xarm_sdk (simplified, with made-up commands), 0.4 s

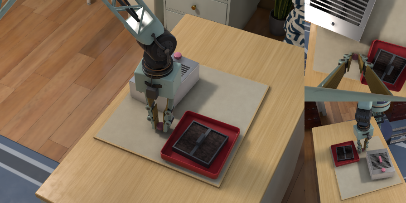R 721 -378 842, 0 0 -100, 16 -99 0, 26. Camera -131 -905 2001, 58 37 -73, 50 -86 -5
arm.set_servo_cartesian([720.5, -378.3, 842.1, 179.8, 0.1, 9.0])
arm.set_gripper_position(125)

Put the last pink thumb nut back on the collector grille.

arm.set_servo_cartesian([720.7, -377.5, 890.4, 179.7, 0.0, 27.7])
arm.set_gripper_position(97)
